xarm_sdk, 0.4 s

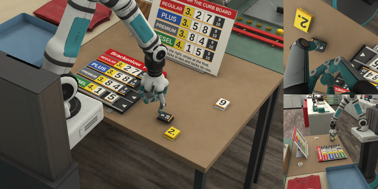R 413 -167 68, 0 -1 -100, 52 86 -1, 60, tips 0 -49 146, -20 7 93, 19 26 147, -19 26 146, 13 4 121. Base. Camera -823 -895 1280, 65 42 -63, 54 -84 0
arm.set_servo_cartesian([413.1, -166.8, 68.4, -179.6, 0.2, 148.8])
arm.set_gripper_position(322)
arm.move_thumb(0.0, -49.2, 146.3)
arm.move_index(-20.1, 6.6, 92.7)
arm.move_middle(19.1, 26.4, 146.7)
arm.move_ring(-18.9, 25.9, 146.4)
arm.move_little(12.8, 4.4, 120.8)
base.move(0.0, 0.0, 0.0)

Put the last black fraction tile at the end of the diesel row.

arm.set_servo_cartesian([417.8, -202.3, 57.7, -179.4, 0.0, 177.6])
arm.set_gripper_position(323)
arm.move_thumb(0.0, -49.0, 146.3)
arm.move_index(-20.1, 6.3, 93.3)
arm.move_middle(19.3, 26.5, 146.7)
arm.move_ring(-19.0, 26.0, 146.4)
arm.move_little(14.5, 4.8, 119.0)
